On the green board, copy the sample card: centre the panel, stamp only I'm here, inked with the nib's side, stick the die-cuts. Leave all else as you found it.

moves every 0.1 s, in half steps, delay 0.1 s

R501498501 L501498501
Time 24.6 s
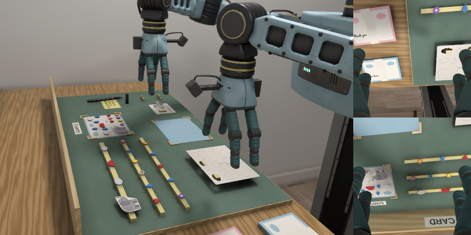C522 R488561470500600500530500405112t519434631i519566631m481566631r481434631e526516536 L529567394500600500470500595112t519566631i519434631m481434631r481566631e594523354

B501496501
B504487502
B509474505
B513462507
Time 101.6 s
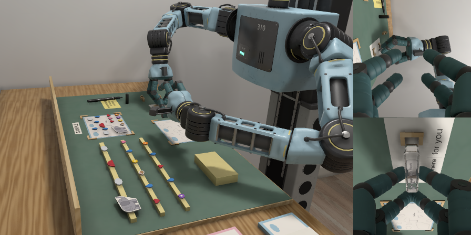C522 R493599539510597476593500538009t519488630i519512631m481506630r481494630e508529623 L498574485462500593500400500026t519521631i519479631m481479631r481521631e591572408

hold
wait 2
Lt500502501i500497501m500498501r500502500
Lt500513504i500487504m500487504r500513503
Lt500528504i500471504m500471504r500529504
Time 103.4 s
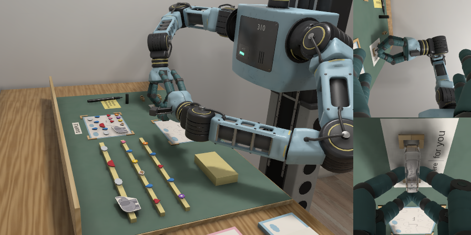C522 R493601538510597476593500538009t519488630i519513631m481505630r481493630e507530623 L498574485462500593500400500112t519566631i519435631m481435631r481566631e591572408

R502502504
R500502506
hold
R501504501
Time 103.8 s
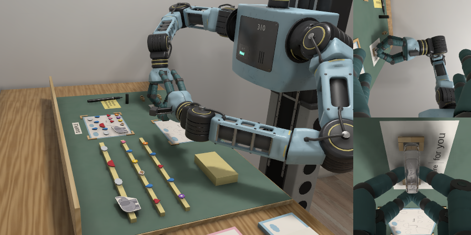C522 R493601539510597476593500538009t519488630i519512631m481505630r481493630e508530623 L498574485462500593500400500112t519566631i519435631m481435631r481566631e591572408

hold
hold
hold
R503496500
R503488500
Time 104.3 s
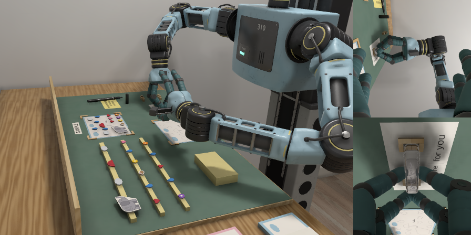C522 R493602539510597476593500538008t519488630i519512631m481505630r481493630e508530623 L498574485462500593500400500112t519566631i519435631m481435631r481566631e591572408

R503488500
R503490500
hold
hold
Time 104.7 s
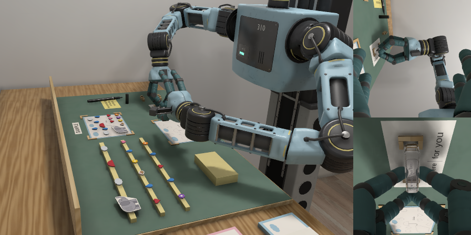C522 R493600539510597476593500538009t519488630i519512631m481505630r481493630e508530624 L498574485462500593500400500112t519566631i519435631m481435631r481566631e591572408

hold
R501502499
R500504497
R500506497
R500506500
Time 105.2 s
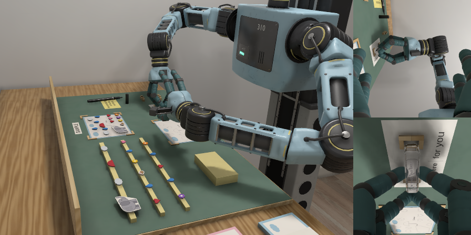C522 R493600538510597476593500538009t519488630i519512631m481505630r481493630e508530623 L498574485462500593500400500112t519566631i519435631m481435631r481566631e591572408

R501506501
R502504504
hold
R500504506
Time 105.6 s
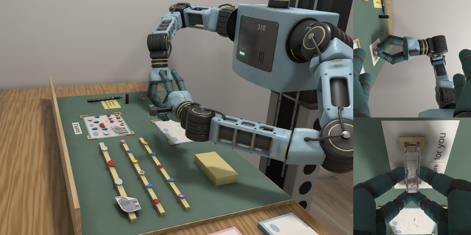C522 R493601539510597476593500538009t519488630i519512631m481505630r481493630e507530623 L498574485462500593500400500112t519566631i519435631m481435631r481566631e591572408

R500502503
R501504501
hold
hold
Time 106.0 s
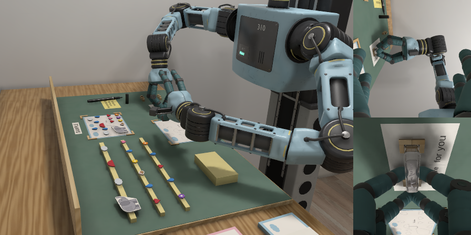C522 R493602539510597476593500538008t519488630i519512631m481505630r481493630e508530623 L498574485462500593500400500112t519566631i519435631m481435631r481566631e591572408

hold
Rt500503499i500495498m500496498r500504498 L496504493490500496500t500488500i500511500m500512500r500488500
Rt501500500i500501500m500501500r500501500 L493508485479502491500
Rt500498500i500502500m500502500r500498500 L484514471460504481500t500489500i500511500m500511500r500489500
Rt500496500i500504500m500504500r500496500 L478518460444504475500t500490499i500510499m500510499r500490499
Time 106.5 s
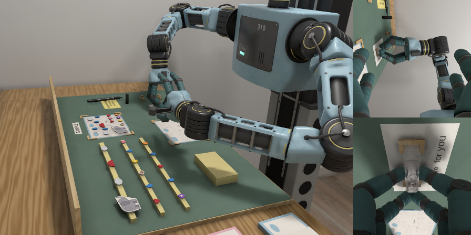C522 R493602539510597476593500538009t519487631i519513631m481506630r481493630e508530623 L497575484462505593498400505100t519557632i519441632m481442632r481559632e590570406

Rt500490500i500510500m500513500r500487500 L472522448434504471500t500489499i500510500m500510500r500489500
R503498500t500489500i500511500m500513500 L470526444430504469500t500489495i500511497m500511496r500489497
R503484500t500490500i500512500m500512500r500489500 L470526444428502468500t500487487i500511491m500511490r500488490
R501466501i500507500m500507500r500494500 L469526446427502467500t500484482i500513486m500514485r500486485
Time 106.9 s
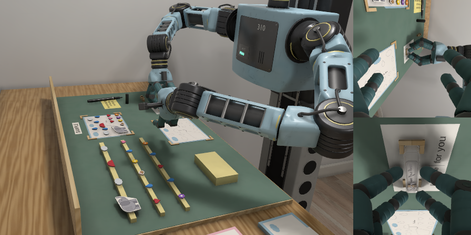C522 R493602539510597476593499538028t519477631i519521631m481517630r481483630e508530623 L492581475471547583481412544072t519543629i519455630m481455630r481545630e578555400

R499442507t500501501i500500501m500503501r500497501 L469526449426502468500t500486485i500515483m500515483r500485483
R496426516t500503501i500497501 L469526449426502468500t500490489i500513486m500513486r500488486
R490422531i500496500 L469528451427502469500t500491494i500510489m500509490r500491490
R482428549t500502500 L469528451427502469500t500491497i500509494m500509495r500491495
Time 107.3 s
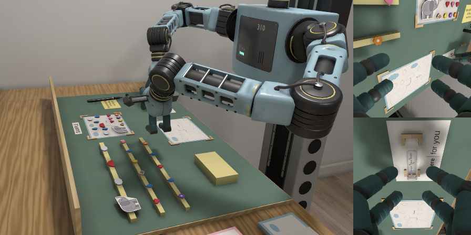C522 R492592541510597476593500538031t519476631i519524632m481522631r481478631e512528626 L487587465484582555468443576040t519527611i519471614m481472613r481529613e563546403

R476434563 L470528456427502469500t500490499i500509497m500509497r500491497
R475440567 L475530460428502471500t500495500i500510499m500510499r500490499
R479450557 L479534467443502479500t500496500i500506499m500506499r500494499
R484462543 L485540475460502484500t500498500i500506500m500505500r500495500
